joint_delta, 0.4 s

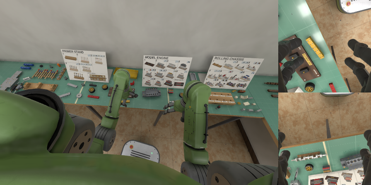R joints -10 -55 94 79 106 164 26, 358 -147 257, 0 0 -100, 0 100 0, 126, tips 18 -74 147, 18 74 147, -18 74 147, -18 -74 147. L joints -1 -29 61 87 75 -165 62, 401 191 192, 0 0 -100, -97 26 0, 76, tips 18 46 146, 18 -46 146, -18 -46 146, -18 46 146. Torso joints 816. Base. Camera 96 20 848, 50 13 -85, 26 -97 0

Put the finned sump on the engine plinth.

R500501500498500500500500 L500501500499500500500501t500500501i500500500m500500500r500500500 B548420515
